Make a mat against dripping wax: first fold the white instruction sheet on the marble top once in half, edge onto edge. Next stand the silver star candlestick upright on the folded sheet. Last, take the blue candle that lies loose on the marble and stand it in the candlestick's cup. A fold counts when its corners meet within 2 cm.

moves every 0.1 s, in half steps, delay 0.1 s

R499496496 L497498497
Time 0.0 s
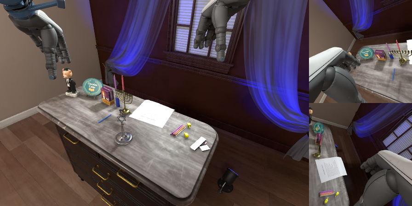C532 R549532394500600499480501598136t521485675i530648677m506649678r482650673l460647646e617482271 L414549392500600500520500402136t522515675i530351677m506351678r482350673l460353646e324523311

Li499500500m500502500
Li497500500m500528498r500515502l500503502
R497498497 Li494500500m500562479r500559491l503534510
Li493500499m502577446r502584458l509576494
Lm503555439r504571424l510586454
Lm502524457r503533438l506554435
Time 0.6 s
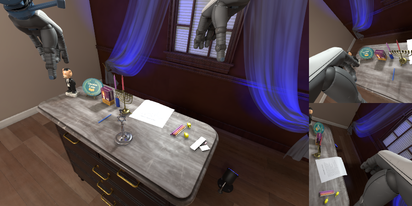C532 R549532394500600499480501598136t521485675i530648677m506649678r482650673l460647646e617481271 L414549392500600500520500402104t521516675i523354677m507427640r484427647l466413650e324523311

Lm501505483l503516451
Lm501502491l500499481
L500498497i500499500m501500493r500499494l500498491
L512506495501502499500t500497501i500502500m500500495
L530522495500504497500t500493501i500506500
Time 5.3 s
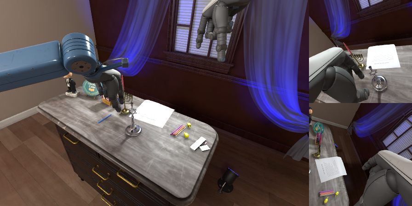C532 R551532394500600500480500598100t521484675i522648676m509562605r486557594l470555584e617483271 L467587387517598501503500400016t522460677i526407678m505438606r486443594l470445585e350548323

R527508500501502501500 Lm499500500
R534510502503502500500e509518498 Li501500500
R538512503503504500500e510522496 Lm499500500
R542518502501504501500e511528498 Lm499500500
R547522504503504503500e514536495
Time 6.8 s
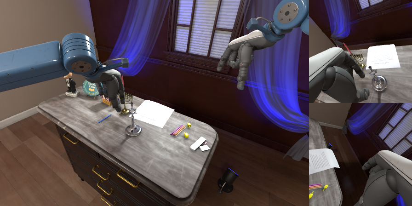C532 R580561403491600503485496599100t521484675i522648676m509562605r486557594l470555584e628518268 L467587387517598501503500400016t522460677i529407678m502439606r486443594l470445585e350548322

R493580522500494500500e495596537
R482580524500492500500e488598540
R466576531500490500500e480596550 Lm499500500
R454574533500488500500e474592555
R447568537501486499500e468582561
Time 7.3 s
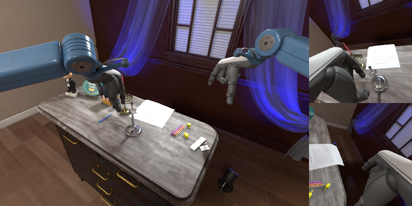C532 R575584412489599500476497597100t521484675i522648676m509562605r486557594l470555584e625542279 L467587387517598501503500400016t522460677i531407678m501439606r486443594l470445585e350548322

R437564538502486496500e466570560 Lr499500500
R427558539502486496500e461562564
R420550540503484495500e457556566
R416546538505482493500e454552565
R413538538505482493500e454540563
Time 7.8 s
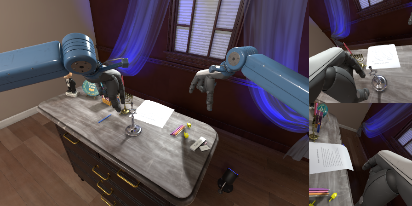C532 R556600423493600500462498593100t521484675i522648676m509562605r486557594l470555584e615557295 L467587388517598501503500400016t522460677i531407678m501439606r485443594l469445585e350548322

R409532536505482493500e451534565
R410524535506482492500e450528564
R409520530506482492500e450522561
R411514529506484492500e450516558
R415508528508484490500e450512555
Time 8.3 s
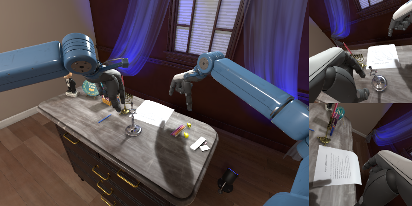C532 R533608432500600502447498585100t521484675i522648676m509562605r486557594l470555584e602563311 L467587387517598501503500400016t522460677i531407678m501439606r485443594l469445585e350548323

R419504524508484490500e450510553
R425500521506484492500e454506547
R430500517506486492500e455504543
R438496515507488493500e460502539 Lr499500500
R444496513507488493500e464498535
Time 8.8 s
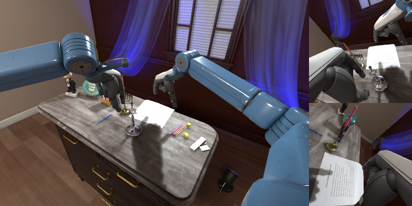C532 R516609438507599507437499577100t521484675i522648676m509562605r486557594l470555584e593563320 L467587387517598501503500400016t522460677i531407678m501439606r485443594l469445585e350548323

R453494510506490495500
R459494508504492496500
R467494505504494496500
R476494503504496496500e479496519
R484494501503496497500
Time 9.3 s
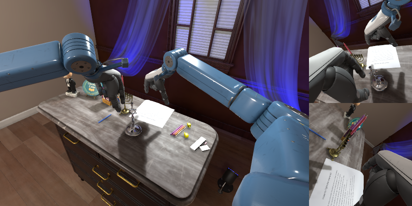C532 R505609442512599512431500572100t521484675i522648676m509562605r486557594l470555584e586563327 L467587387517598501503500400016t522460677i531407678m501439606r484443594l469445585e350548323

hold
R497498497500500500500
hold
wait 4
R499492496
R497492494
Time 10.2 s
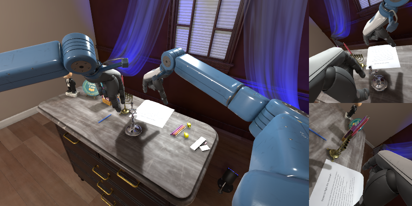C532 R504609442512598512430500571100t521484675i522648676m509562605r486557594l470555584e585562328 L467587387517598501503500400016t522460677i531407678m501439606r484443594l469445585e350548323

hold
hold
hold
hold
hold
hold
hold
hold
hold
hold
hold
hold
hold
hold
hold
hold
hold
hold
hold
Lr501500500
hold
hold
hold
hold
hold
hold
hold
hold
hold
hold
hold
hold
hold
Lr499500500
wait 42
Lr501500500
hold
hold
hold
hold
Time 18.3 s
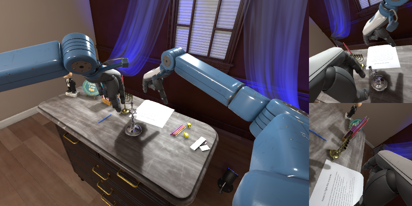C532 R504608441512598512430500571100t521484675i522648676m509562605r486557594l470555584e586562328 L467587387517598501503500400016t522460677i531407678m501439606r485443594l469445585e350548323

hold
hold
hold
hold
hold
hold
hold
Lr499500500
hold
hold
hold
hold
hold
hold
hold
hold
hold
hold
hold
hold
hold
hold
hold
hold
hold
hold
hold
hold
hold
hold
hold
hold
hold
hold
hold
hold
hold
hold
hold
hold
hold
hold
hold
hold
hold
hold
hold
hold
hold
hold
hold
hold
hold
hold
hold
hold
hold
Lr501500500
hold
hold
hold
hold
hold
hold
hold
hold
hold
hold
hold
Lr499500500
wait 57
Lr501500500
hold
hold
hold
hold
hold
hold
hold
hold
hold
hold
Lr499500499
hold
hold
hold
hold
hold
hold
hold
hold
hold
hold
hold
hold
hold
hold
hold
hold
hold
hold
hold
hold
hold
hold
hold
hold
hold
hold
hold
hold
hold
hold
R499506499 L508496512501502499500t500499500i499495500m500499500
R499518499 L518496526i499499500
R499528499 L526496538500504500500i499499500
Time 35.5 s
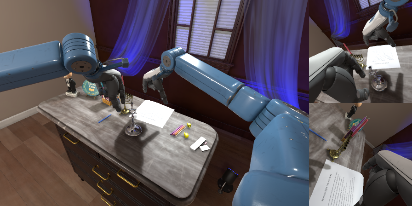C532 R504609442512598512430500571100t521484675i522648676m509562605r486557594l470555584e585563327 L468587389518598501503500400017t522460677i531404678m501439605r484443594l469445585e352548323

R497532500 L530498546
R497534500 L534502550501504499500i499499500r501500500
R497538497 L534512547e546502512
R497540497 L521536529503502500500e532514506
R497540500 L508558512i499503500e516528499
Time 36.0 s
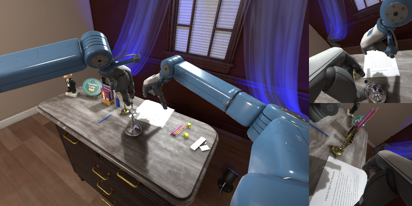C532 R504619442512599512430500571100t521484675i522648676m509562605r486557594l470555584e585567327 L477589402517598499499499400018t522459677i531403678m501438605r485443594l469445585e363548327

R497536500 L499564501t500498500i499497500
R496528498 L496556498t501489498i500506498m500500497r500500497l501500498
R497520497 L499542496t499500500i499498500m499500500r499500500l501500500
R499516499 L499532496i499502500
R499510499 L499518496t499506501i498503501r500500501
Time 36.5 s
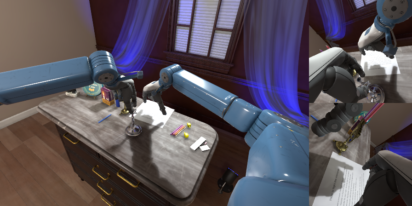C532 R503628442512598512430500571100t521484675i522648676m509562605r486557594l470555584e584570326 L477604403517599500499500400012t522455676i531404678m501439604r485443593l470444584e363556325

Lt501492498i500505498m500500499r500500498l501500499
Lt502480494i502515495m500500496r500500496l501500496
Lt500502501i499498500m500499501r500500501l501500500
Lt499510502i498497502r500500502
Lt499511503i497488502
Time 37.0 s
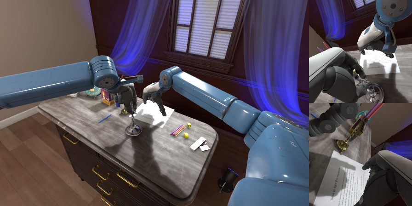C532 R503629443512598512430500571100t521484675i522648676m509562605r486557594l470555584e583570326 L477605403517598500499500400000t522446673i532412675m501439603r485443591l469444582e362556325

Lt501492498i500505498m500499498r500499498l501500499
Lt500502500i499497500m500499501r500499500l501500500
Li499501501r500500501
Li498502501
Lt501494499i500502499m499500500r500500499
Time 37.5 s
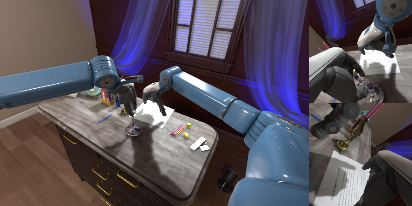C532 R503629443512598512430500571100t521484675i522648676m509562605r486557594l470555584e583570326 L477605403517599500499500400015t521457676i531402678m501438604r485443593l470444584e362556325

Lt502482496i501512496m500500496r500500496l501499497
Lt503473492i503521493m500501495l501500496
Li502519494m500501495r500500496l501499496
Lt501486495i499511497m500501495r500499496l501499496
Lt500495499i496502500m501501495r500499496
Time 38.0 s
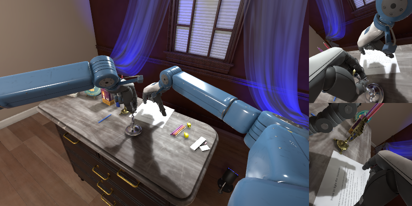C532 R503629443512598512430500571100t521484675i522648676m509562605r486557594l470555584e583570326 L477605403517599500499500400000t523436670i534420673m501439600r485443589l470444580e362556325

R499496496 Lt500503502i494495502m503500495r500499496l501499497
Lt501510505i494492503m503500495r500499496l500499497
Lt500512505i494490503m503500496r500499496l500499497
Li496492502m502498498r500499497
L497498497t498516502i497497502m500500508r500501506l501502505
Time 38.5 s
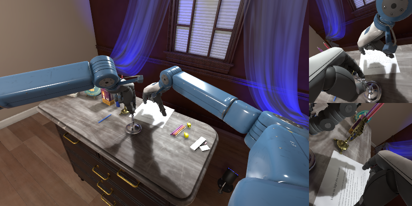C532 R504629442512598512430500571100t521484675i522648676m509562605r486557594l470555584e584570326 L477605403517599500499500400000t522445675i525410677m505440592r485442583l469442575e362556325

Lt499514501m501499512
Li498501501
Li499502500m502499504r500500503l500500502
Lm501499503r500500503l500500502
Lr500500503l501500502
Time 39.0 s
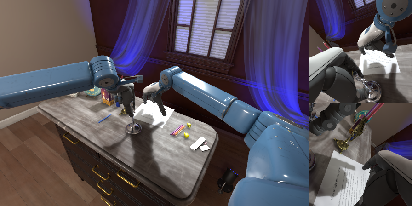C532 R503629442512598512430500571100t521484675i522648676m509562605r486557594l470555584e584570326 L477605403517598500499500400015t521459676i523406679m507439603r486443589l469444581e362556325

Lr500500503l501500502
Ll501500502
hold
Ll501501501
Li500501499
hold
Lm499500501
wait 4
Li501500500
hold
Lm499500500
hold
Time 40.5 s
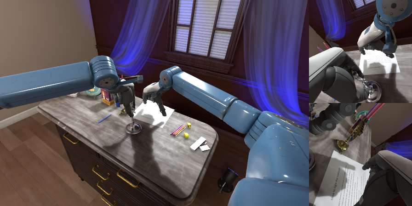C532 R503629442512598512430500571100t521484675i522648676m509562605r486557594l470555584e584570326 L477605403517598500499500400015t521459676i526408678m506439606r486443594l470445584e362556325

Li501500500
hold
Lt500499500i499499500
Lt501496500i499501500
Lt500496500
Lt500496500i500502500m499500500
Lt500497500i500502500
Lt500497500
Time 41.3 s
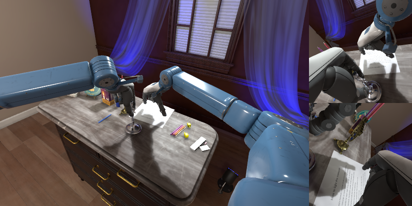C532 R503629442512598512430500571100t521484675i522648676m509562605r486557594l470555584e584570326 L477605403517598500499500400009t521455676i525409678m506439605r486443594l470445584e362556325

Lt500497500i500502500m499499500
Lt500497500
Lt500497500i501503500m499499500
Lt500497500m499500501
Lt500497500i501503500m499500501
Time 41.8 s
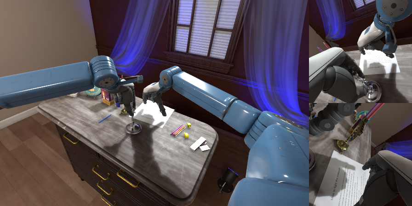C532 R503629442512598512430500571100t521484675i522648676m509562605r486557594l470555584e584570326 L477605403517598500499500400005t522450676i527411678m505438605r486443594l470445584e362556325

Lt500497500i501504500m499500501
Lt500497500i501504500m498499500
Li501504500
Lt500497501i501504500
Lt499497500i500499499
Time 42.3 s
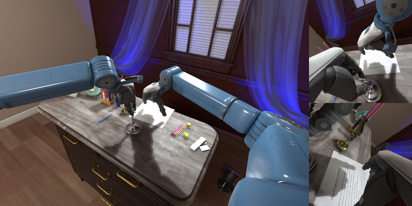C532 R503629442512598512430500571100t521484675i522648676m509562605r486557594l470555584e584570326 L477605403517599500499500400000t522446677i529415679m503438605r486443594l470445584e362556325

Lt499496500i500499499m499500500
Lt500499499i501501499
Lt501493497i502508498m498500498r500499498l500500499
Lt502484494i504518495m499501495r500500496l500499497
Lt503476490i505525490m499501495r500500496l501499496
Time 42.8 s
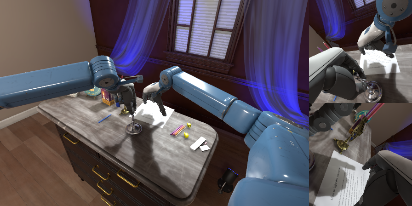C532 R503629442512598512430500571100t521484675i522648676m509562605r486557594l470555584e584570326 L477605403517599500499500400000t522437674i533422676m501438604r486442592l470444583e362556325

Lt503480491i501520491m501501495r500500496l501499496
Lt503486494i494511495m502501495r500499496l501499497
Lt503500500i492500500m503501495r500499496l501499497
Lt503508504i491494503m503500495r500499496l501499497
Li491496502m503500496r500499496l500499497
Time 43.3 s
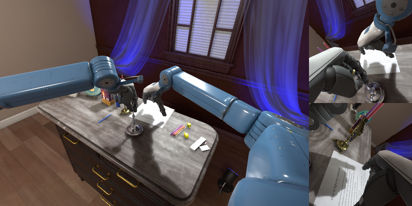C532 R503629442512598512430500571100t521484675i522648676m509562605r486557594l470555584e584570326 L477605403517599500499500400000t516429671i531428675m505439596r486442586l470442577e362556325

Li496501499m503500496r500499496l500499497
Lt504497499i498504498m502499496r500499496l500499497
Lt501496499r500499497l500499497
Lt500495499m501498498r500498498
Lt499496499m501498498r499498498
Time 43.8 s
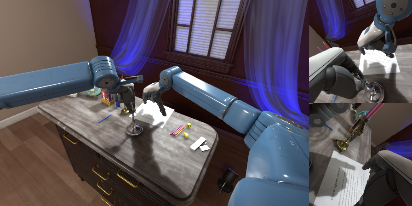C532 R503629442512598512430500571100t521484675i522648676m509562605r486557594l470555584e584570326 L477605403517599500499500400000t520435673i526425675m508438591r486441581l469441573e362556325

Li499504499
L499494496t499496498
Lt498496498i499505498
Li500506498
hold
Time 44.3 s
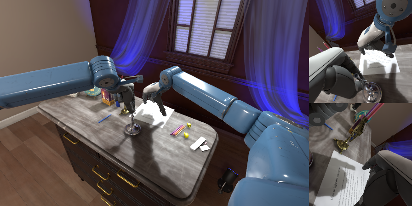C532 R503629442512598512430500571100t521484675i522648676m509562605r486557594l470555584e584570326 L477605403517598500499500400000t517435673i524425675m509436589r485439579l469441572e362556325

hold
hold
hold
L497490497
L497482497
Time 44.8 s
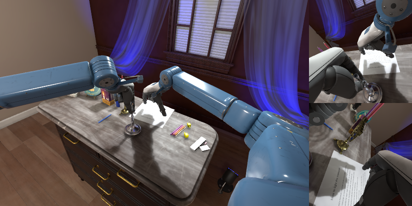C532 R503629442512598512430500571100t521484675i522648676m509562605r486557594l470555584e584570326 L477605403517598500499500400000t516435673i524426676m509436589r485439579l469441572e362556325

L497474497
L499470499t500494498i501507498
L499466499t501491496i502509496
L499468496t500488495i502512495e504482504
L499478496t500485494i502514494
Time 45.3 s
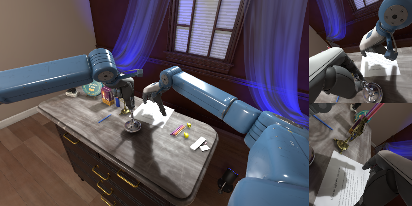C532 R503629442512598512430500571100t521484675i522648676m509562605r486557594l470555584e584570326 L477598403517598500499500400000t516434673i525427675m509436589r485439579l469441572e362553326

Lt500484493i502516493
Lt501482492i503519491
hold
hold
Lt502483493
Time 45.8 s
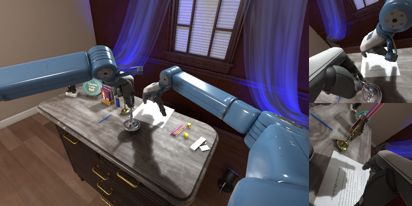C532 R503629442512598512430500571100t521484675i522648676m509562605r486557594l470555584e584570326 L477598403517598500499500400000t513432672i524428675m509436589r485439579l469441572e362552326

hold
hold
hold
hold
Lt505485494
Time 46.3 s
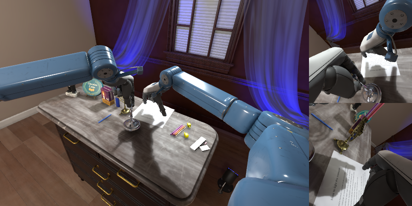C532 R503629442512598512430500571100t521484675i522648676m509562605r486557594l470555584e584570326 L477598403517598500499500400000t509431671i525431674m509436589r485439579l469441572e362552326

hold
hold
hold
hold
Li502512494
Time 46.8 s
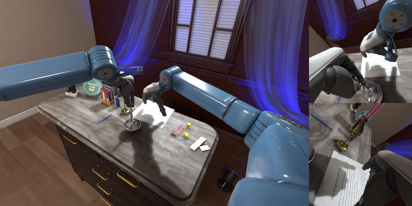C532 R503629442512598512430500571100t521484675i522648676m509562605r486557594l470555584e584570326 L477598403517598500499500400000t507430670i525434672m509436589r485439579l469441572e362552326

hold
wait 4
Lt507485494i502511495
hold
hold
hold
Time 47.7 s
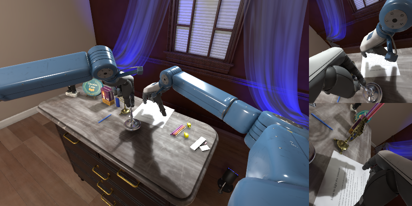C532 R503629442512598512430500571100t521484675i522648676m509562605r486557594l470555584e584570326 L477598403517598500499500400000t507430670i525434673m509436589r485439579l469441572e362552326

hold
hold
hold
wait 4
Lt508484494
L495496497
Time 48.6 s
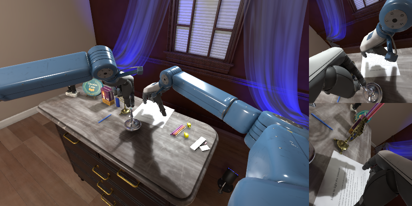C532 R503629442512598512430500571100t521484675i522648676m509562605r486557594l470555584e584570326 L477598403517599500499500400000t507429670i525434672m509436589r485439579l469441572e362552326

L480490496
L462486494
L445486493
L435490491
L427494490e442500480
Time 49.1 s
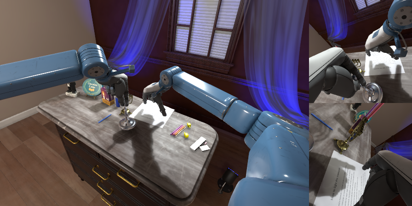C532 R503629442512598512430500571100t521484675i522648676m509562605r486557594l470555584e584570326 L467596402517598501499501400000t507429670i525434672m509436589r485439579l469441572e353552323

L420496489e435500475
L416498490e435502472
L416498490e439506471
L417500488e439506468
L421504490e441504467
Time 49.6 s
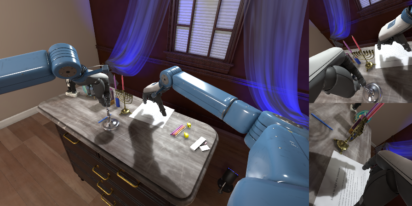C532 R503629442512598512430500571100t521484675i522648676m509562605r486557594l470555584e584570326 L446596399517598501499501400000t507429670i525435672m509436589r485439579l469441572e335553315

L440516492t509484493i502509496m501500500e458508474
L462526494e481516485
L485532495e496520493
L495526497e503516497
L500520497i500508496e506512500
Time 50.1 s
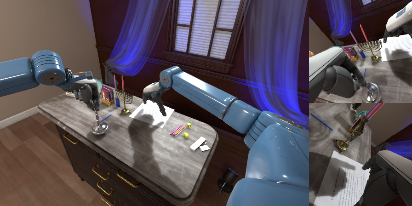C532 R503629442512598512430500571100t521484675i522648676m509562605r486557594l470555584e584570326 L437602399517598500499500400000t508427669i526435672m509435588r485439579l469441572e328555310

L497512497
hold
hold
hold
hold
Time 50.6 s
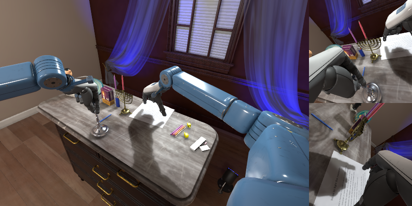C532 R503629442512598512430500571100t521484675i522648676m509562605r486557594l470555584e584570326 L437605399517598500499500400000t507427669i525435672m509435588r485439579l469441572e328557310

hold
hold
hold
L500498497
hold
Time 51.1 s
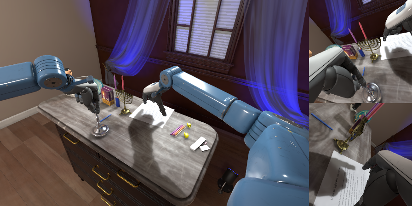C532 R503629442512598512430500571100t521484675i522648676m509562605r486557594l470555584e584570326 L437605399517598500499500400000t507427669i525435672m509435588r485439579l469441572e328557310

L499496499
hold
hold
hold
Lt510485494
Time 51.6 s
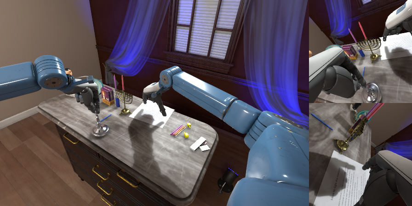C532 R503629442512598512430500571100t521484675i522648676m509562605r486557594l470555584e584570326 L437605399517598500499500400000t507427669i525435672m509435588r485439579l469441572e328557310

hold
hold
L499500496
L499502496
L499504499
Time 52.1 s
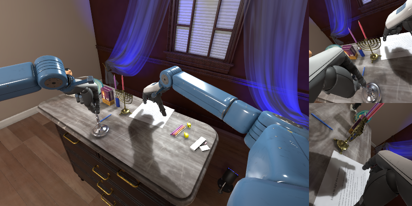C532 R503629442512598512430500571100t521484675i522648676m509562605r486557594l470555584e584570326 L437606399517598500499500400000t507427669i525435672m509435588r485439579l469441572e328557310

L499504499
L499504496
L497496497
L497496497
hold
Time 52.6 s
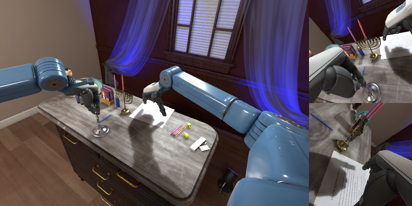C532 R503629442512598512430500571100t521484675i522648676m509562605r486557594l470555584e584570326 L437606399517599500499500400000t507427669i525435672m509435588r485439579l469441572e328558310

hold
hold
Lt511484494i501507497
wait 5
Lt506492497i501504498
L499498496t501500500i500501500m500500501
Lt500501500i500499500
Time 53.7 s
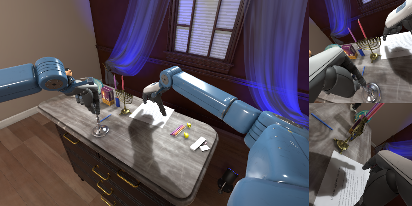C532 R503629442512598512430500571100t521484675i522648676m509562605r486557594l470555584e584570326 L437606399517598500499500400000t507428669i525434673m509435588r485439579l469441572e328558310

hold
Lt502500500i500499500
Lt502500500i500498500
Lt503505501i499493501r500500501l500500501
Lt508520504i496481503m500503505r501504504l500501502
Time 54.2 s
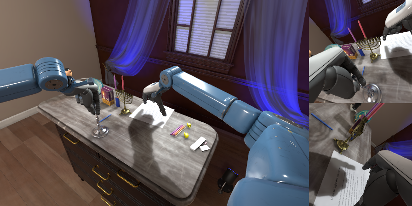C532 R503629442512598512430500571100t521484675i522648676m509562605r486557594l470555584e584570326 L437607399517598500499500400000t505430670i525433673m509435589r485439579l469441572e328558310

Lt513529506i495471505m500503510r500503509l501503507
Lt516532505i496472504m500505509r500501506l501502505
Lt514525503i498485502m500501508r500500504l501502507
Lt512516501i500499500m499500507r500500503l501501506
Li501506500m499498505
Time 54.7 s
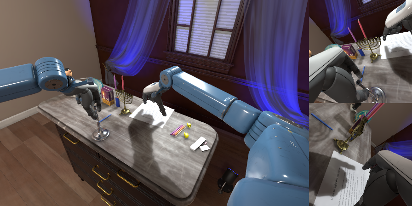C532 R503629442512598512430500571100t521484675i522648676m509562605r486557594l470555584e584570326 L437606399517598500499500400027t523468676i521400678m509439601r486442588l469444580e328558310

Lt504502500m500499503r500500503
Lt500497501r500500503l501500501
Lt499494501m500500501r500500503
Lt497492501r500500503
Lt496492500
